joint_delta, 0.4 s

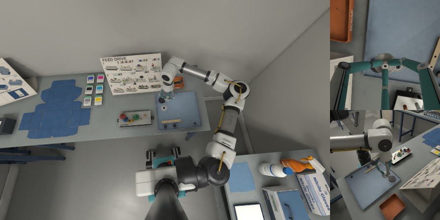R joints 99 35 -94 92 -87 88 78, 550 -84 897, 1 1 -100, -93 36 -1, 14, tips 0 -13 199, 12 7 199, -12 7 199. Torso joints 290. Base. Camera 108 -15 1789, 36 -4 -93, -12 -99 0

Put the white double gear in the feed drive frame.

R510384516535518513651486t500510497i487492495m513492495 B500500500
